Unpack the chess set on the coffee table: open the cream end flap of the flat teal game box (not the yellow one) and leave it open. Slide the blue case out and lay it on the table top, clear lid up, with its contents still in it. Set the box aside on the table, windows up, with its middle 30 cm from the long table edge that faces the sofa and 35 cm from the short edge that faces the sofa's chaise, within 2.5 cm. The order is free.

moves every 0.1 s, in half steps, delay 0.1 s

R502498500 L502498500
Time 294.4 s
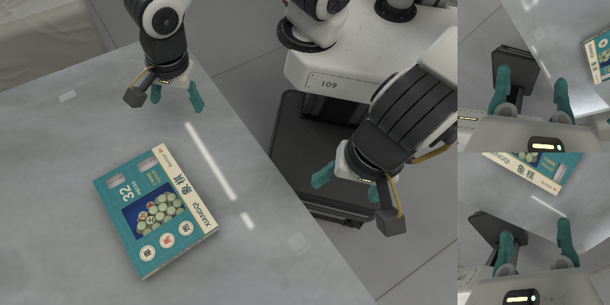C560 R475613340500600500403500525072e528512373 L546609295500600500403500525072e600520338

R502494500 L502494500
R502480500e500484500 L502482500e500484500
R502464502e500466500 L502464502e500466500
R502448502e502452500 L502448502e500452500
R502442502e504450503 L502440502e502450502
R502442500e504452503 L502442500e502450502
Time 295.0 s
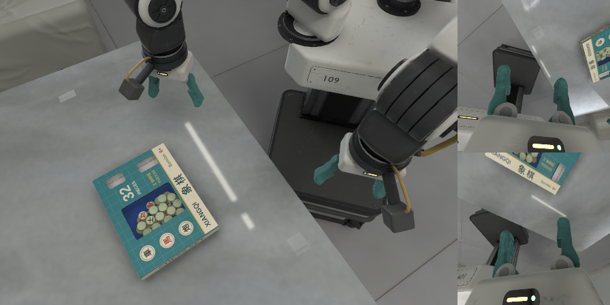C560 R475606341500600500403500525072e528505374 L546602295500600500403500525072e601512338

R502448500e500452500 L502448500e500452500
R502450500e500452500 L502452500e500452500
R502452500e498454500 L502454500e498454498
R502452500e500454500 L502452500e500454500
R502458502e496454497 L502458502e498456498
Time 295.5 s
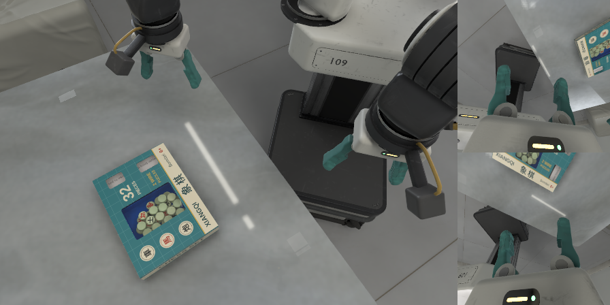C560 R475594340500600500403500525072e529493374 L546590295500600500403500525072e601501338

R502470502e493460495 L502470502e494462497
hold
hold
hold
hold
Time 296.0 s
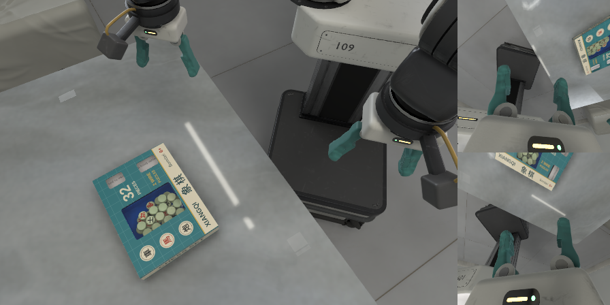C560 R475589340500600500403500525072e528488373 L545585295500600500403500525072e600496338

hold
R498514491498506502500 L502504498501500506500
R491534482495512505500 L501512496504502513497
R484564466491522506500 L501526494508504522500
R476584455488530510500 L502534492511504529495
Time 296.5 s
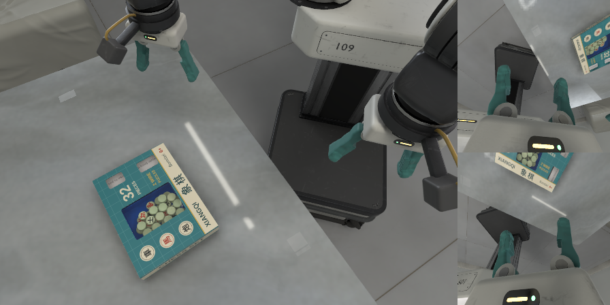C560 R475592339499600499404499529072e526489372 L545586294497600501403496526072e601496337

R471598448486536511500 L502540490514504535500
R470602445483540513500 L500540488513504537500
R472604446483540513500 L503542486513504539500
R472604446483540513500 L502542488513504537497
R470604445483538513500 L502540488513504537500
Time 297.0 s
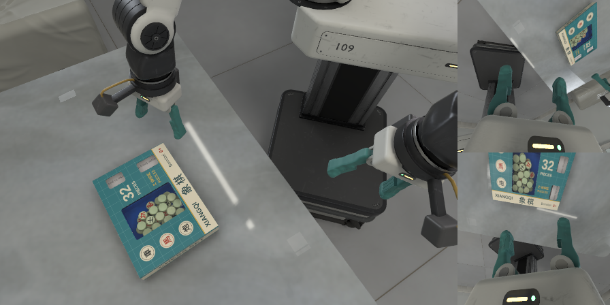C560 R468615327490599490416497555072e510499358 L545596292471595511409469527067e605498329

R470604445483538513500 L502540488513506537500
R469602447483538513500 L502540488513506539500
R471602450483538513500 L502540488513504539496
R474598456486532511500 L502540488513504539500
R480590468488522508500 L500538488513504539500
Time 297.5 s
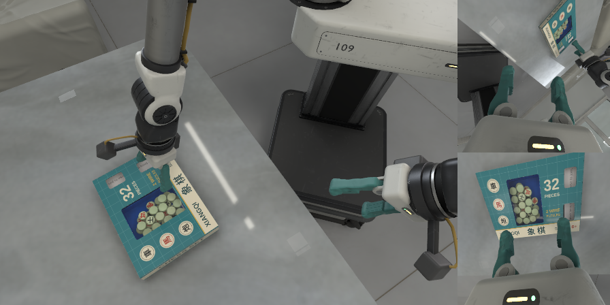C560 R460643313475595483440498580072e498524340 L545607288442578523426438525060e616510310

R486582479493512505500 L502540488515506540500
R490572490 L502538488515504540497
R495556495 L504540489513504539500
R496540499 L504538489513504537500
R498520500 L504538489513504537500
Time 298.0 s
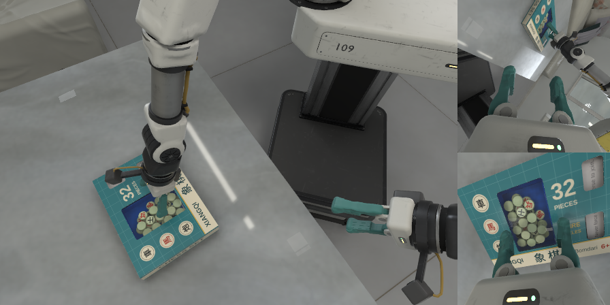C560 R457660309471594482446500584072e494538336 L545616286424556533448417520057e625526298

L504536489512504535500e534604472
L503528493509504528500e530592481
L503518494506502520500e522568490
L502510498
hold
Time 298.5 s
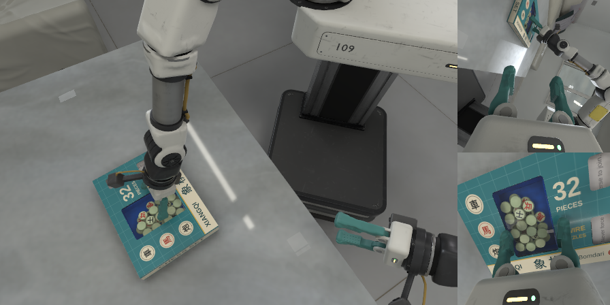C560 R457663309471594481446500584072e494541336 L546624283414532540471405514057e632547292

hold
L502498500500500500500
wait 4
R502496502 L502496502
R502494502
hold
R502496500
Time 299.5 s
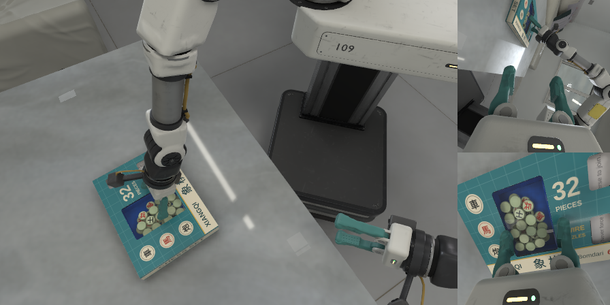C560 R457662309471594481446500584072e494540336 L546624283414531540472405513057e632548292

hold
hold
R500500500
R500504500
R502508500
R502508502
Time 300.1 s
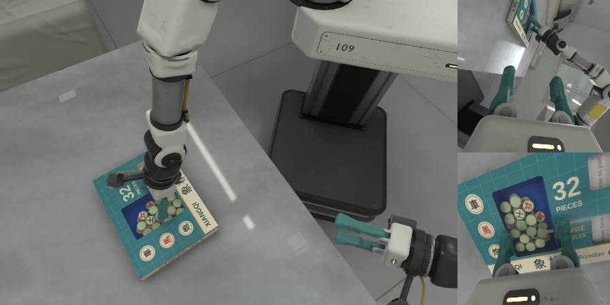C560 R457663309471594481446500584072e493541336 L546624283414531540472405513057e632548292

R502508502
R500506500
R502508500
R502508500
R502508502
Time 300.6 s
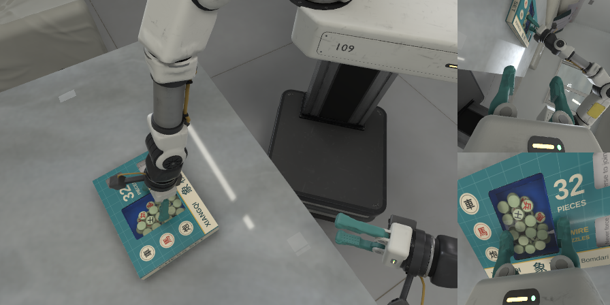C560 R457665309471594481446500584072e493543336 L546624283414531540472405513057e632548292

R502498502
hold
hold
hold
hold
R500498500
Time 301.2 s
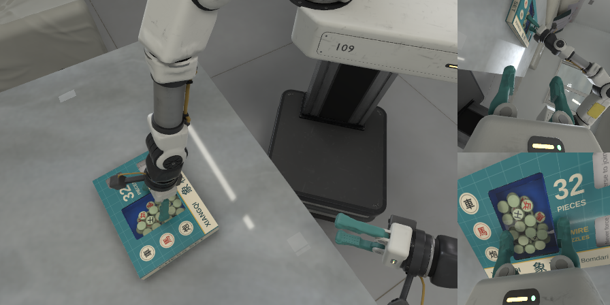C560 R457665309471594481446500584072e493543336 L546624283414531540472405513057e632548292

R500500500
R502506500
R503510505
R506508509
R510508520
R516508532
R522508545500502498500
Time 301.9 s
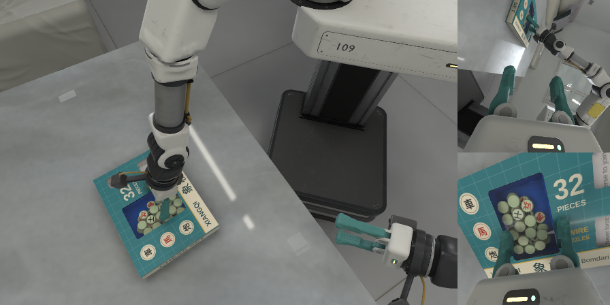C560 R457665310470594481446500584072e492542337 L546624283414531540472405513057e632548292

R526508554
R530508565
R537506574500502498500
R541506583
R543508586500504498500
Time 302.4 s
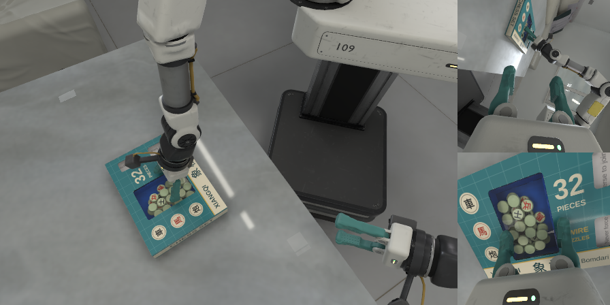C560 R464665324470594481447500585072e487539345 L546624283414531540472405513057e632548292

R542506588
R544506590502504498500
R544506590
R544506590
R544506590500504498500
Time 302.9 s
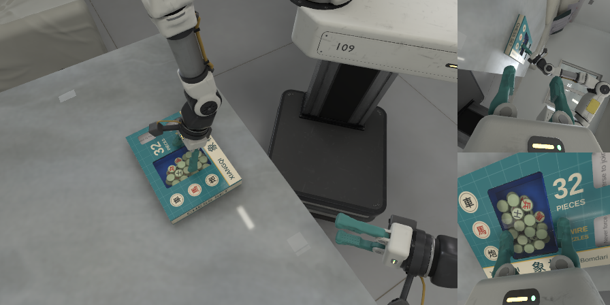C560 R473665343470594482448500586072e481539356 L546624283414531540472405513057e632548292

R544506590
R544506590
R544506590
R544506588502504498500
R542506588
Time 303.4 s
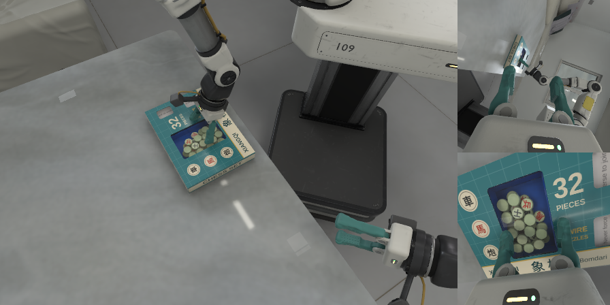C560 R483665364470594482450500586072e477542367 L546624283414531540472405513057e632548292

R538506579
R535506572500502500500
R531506561
R525506552
R519506540502502498500
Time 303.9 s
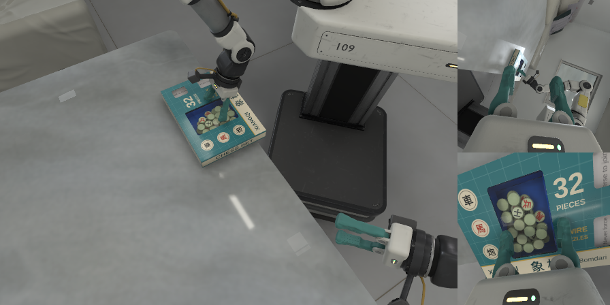C560 R491665380469594482451500587072e474547377 L546624283414531540472405513057e632548292

R515506529
R510506520
R506506511500502500500
hold
hold
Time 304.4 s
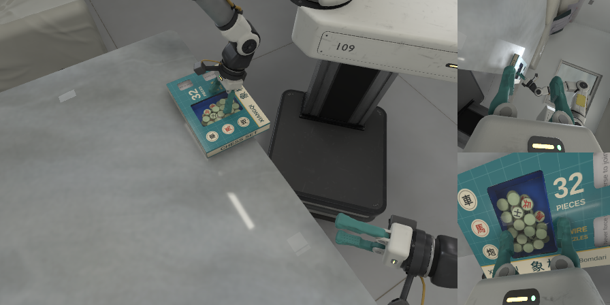C560 R493665384469594483452500587072e474548379 L546624283414531540472405513057e632548292

R501488504504496503500
R501470504505492507500
R501446504507484516500
R504436503508476520500
R507448507512472525500
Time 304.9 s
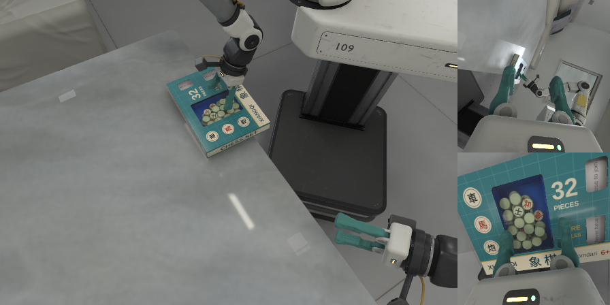C560 R493659385465592484446494584072e475543376 L546624283414531540472405513057e632548292

R508472512511470527500
R513488517513470529500
R513494517511468529500
R515496517511470529500
R513496515511470527500
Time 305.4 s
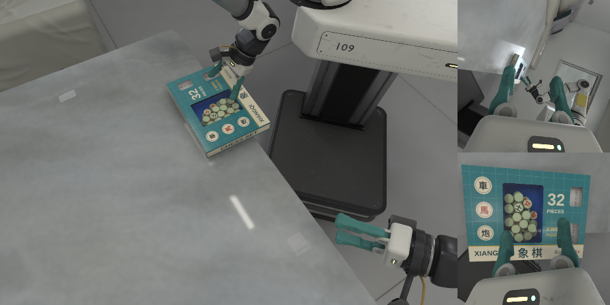C560 R495653388450585481430474566072e474553373 L546624283414531540472405513057e632548292

R513496515511470527500e503566505
R513496515511470527500e506566509
R515498515511470529500
R515498515511470529500
R515496515511470527500e513560519
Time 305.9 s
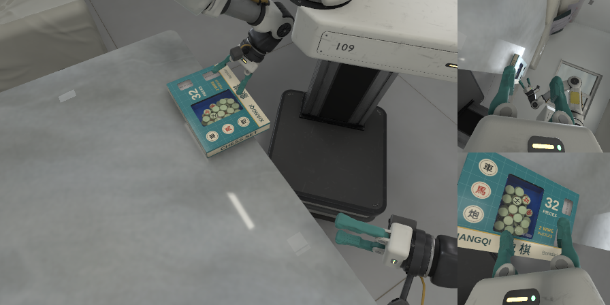C560 R499653391438574475424452545072e476569374 L546624283414531540472405513057e632548292

R515496515511470527500e510550532
R515496515511470527500e510544545
R515496515511470527500e511534561
R515496515511470527500e508516585
R515496515511470527500e511504600
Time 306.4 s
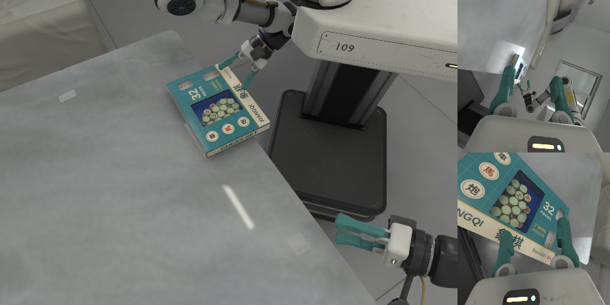C560 R502652395431563464429433520072e478578386 L546624283414531540472405513057e632548292

R515496515511470527500e516502597
R515496515511470527500e519502583
R515496515511470527500e521504569
R517496516511470527500e522504557
R517496516511470527500e523506549
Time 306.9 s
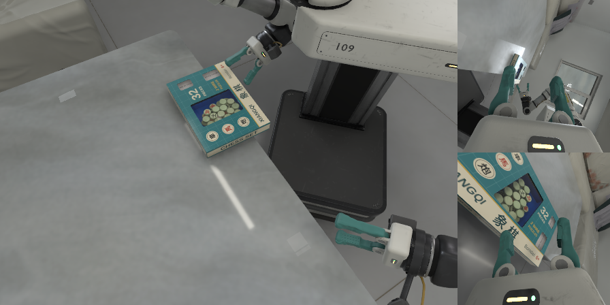C560 R506651398428551452443418498072e482579405 L546624283414531540472405513057e632548292

R517498516511468527500e520504543
R516498513511468527500e521506539
R516500513509470526500e520506534
R516508513505476525500e527514538
R517522516497482528500e542526545
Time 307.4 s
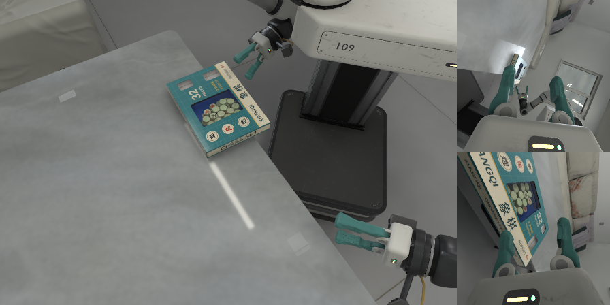C560 R509651401432540439466408479072e488581414 L546624283414531540472405513057e632548292

R515542515486490528500e564540557
R514558513478496528500e588552562
R509566508474498530500e601560556
R505564505474500528500e600566531
R502552502479500523500e580558509
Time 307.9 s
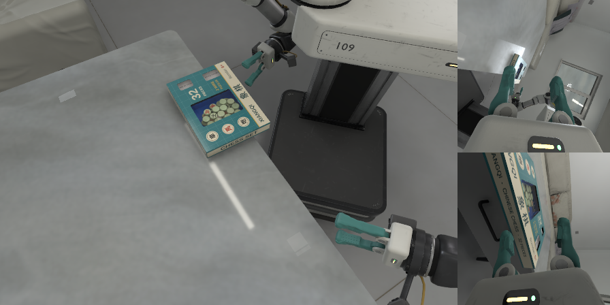C560 R512663404429513430490401491072e508593427 L546624283414531540472405513057e632548292

R498536500487500514500e554542496
R496518497495502507500
R498506500
hold
R502500500500500500500
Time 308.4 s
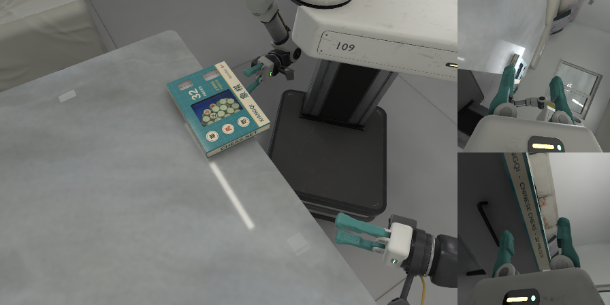C560 R512670404428501430500400500072e515599426 L546624283414531540472405513057e632548292

R500500500
hold
hold
hold
R493498493500500500493
R483500482500498500485
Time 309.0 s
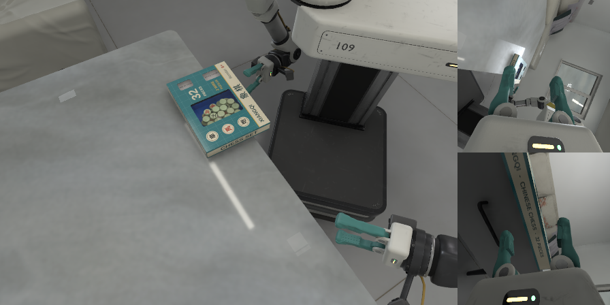C560 R512670404428501430499400500072e515599426 L546624283414531540472405513057e632548292

R471500472
R466500467500498500484
R468500467
R474500475
R485500485
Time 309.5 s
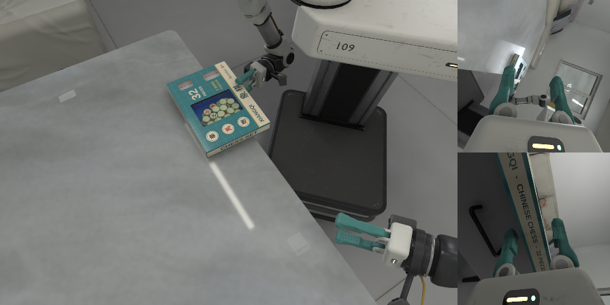C560 R505670397429501429499400500056e510598423 L546624283414531540472405513057e632548292

hold
hold
R502498500500500502473
hold
hold
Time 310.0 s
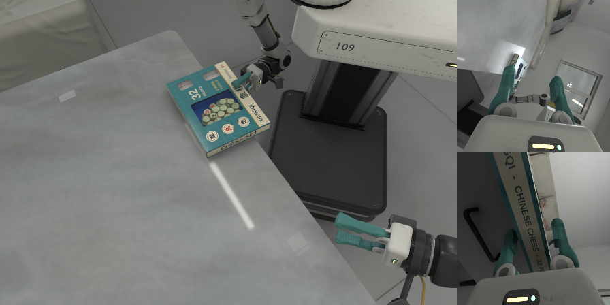C560 R504670396429500429500400500056e509598423 L546624283414531540472405513057e632548292

hold
hold
hold
hold
hold
hold
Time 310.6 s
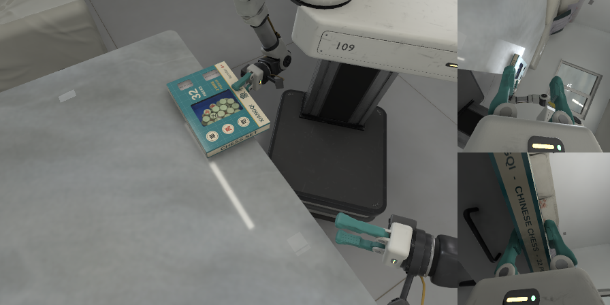C560 R504670396429500429500400500033e509598423 L546624283414531540472405513057e632548292

R500498500
R500498500500500500494
hold
hold
R500490500
R500480500
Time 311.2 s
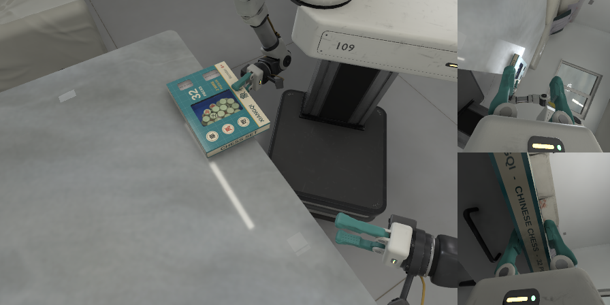C560 R504670396429500429500400500033e509598423 L546624283414531540472405513057e632548292

R499464496
R498450489
R497440473e468458510
R495436452e472450517
R491434431e469452510
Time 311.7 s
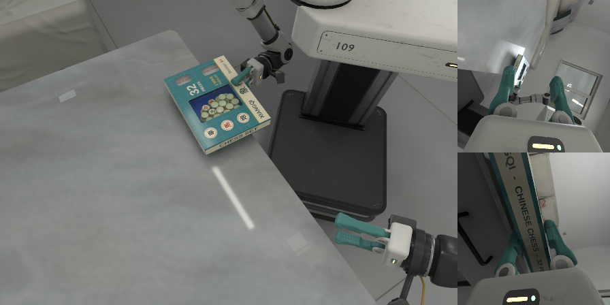C560 R503660392429502429499400498033e502589425 L546624283414531540472405513057e632548292

R488436416498498502500e462458495
R488442404498492502500e457466480
R489448398498484502500
R488458394495476503500
R489466390496472501500
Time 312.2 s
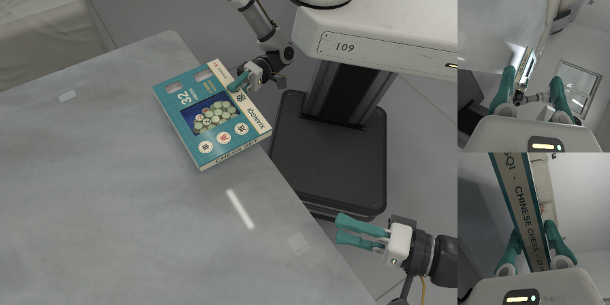C560 R500647371434502425499400498033e491580421 L546624283414531540472405513057e632548292

R489472388498468502500
R491474388498466502500e459476447
R489474388498466502500e464474446
R489474390498466502500e465472440
R489474388498466502500e465470436
